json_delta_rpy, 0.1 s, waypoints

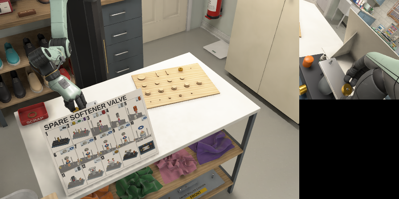R 665 270 153, 1 -1 -100, 37 93 0, 34, tips 19 29 148, 31 82 150, 8 83 150, -14 48 79. Base. Camera 1536 791 1042, -73 -16 -66, -20 98 -1

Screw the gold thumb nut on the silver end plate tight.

{"arm": {"position": {"x": -0.1, "y": 0.4, "z": 0.7}, "rotation": {"roll": 0.5, "pitch": 0.5, "yaw": 11.6}, "thumb": {"thumb_x": 0.3, "thumb_y": 0.4, "thumb_z": 0.0}, "index": {"index_x": 0.0, "index_y": 0.2, "index_z": 0.0}, "middle": {"middle_x": 0.1, "middle_y": 0.0, "middle_z": 0.4}, "ring": {"ring_x": 0.0, "ring_y": 0.2, "ring_z": -0.7}}, "base": {"forward": 0.0, "left": -0.1, "turn_left": 0.0}}
